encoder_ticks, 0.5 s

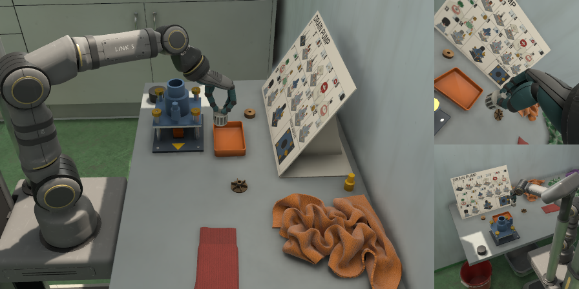R joints -23 -8 6 104 -22 53 40, 437 167 171, 1 0 -100, 100 -3 1, 7, tips 13 29 104, 18 50 105, 4 47 105. Torso joints 374. Base. Camera 410 -754 809, 1 77 -63, 100 -3 -1
1786,1962,2122,3230,1794,2651,2505,7,13,29,104,18,50,105,4,47,105,374,0,0,2048

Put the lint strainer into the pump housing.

1699,1908,2146,3206,1926,2674,2289,0,15,35,102,17,44,103,3,45,104,374,0,0,2048
